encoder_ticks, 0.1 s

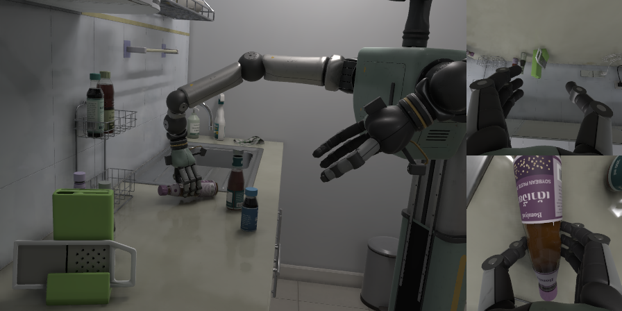R joints 95 37 -130 60 -67 31 2, 576 -395 35, -19 9 -98, -36 92 16, 46, tips 0 -33 144, 23 32 147, 0 31 147, -23 26 146. L joints 51 122 -52 139 -27 9 12, 451 380 323, 70 -32 -64, 41 91 0, 72, tips 0 46 145, 23 -45 147, 0 -44 147, -23 -44 147. Torso joints 818. Base. Camera 797 1054 502, -25 -94 -22, -97 24 6
3132,2469,570,2732,1283,2397,2071,46,0,-33,144,23,32,147,0,31,147,-23,26,146,2633,3434,1459,3629,1744,2149,2190,72,0,46,145,23,-45,147,0,-44,147,-23,-44,147,818,0,0,2048

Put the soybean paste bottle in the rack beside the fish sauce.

3196,2521,606,2844,1257,2313,2147,31,0,-4,135,23,15,143,0,13,143,-23,15,143,2635,3437,1455,3630,1746,2150,2189,73,0,46,145,23,-45,146,0,-44,147,-23,-45,147,818,0,0,2048
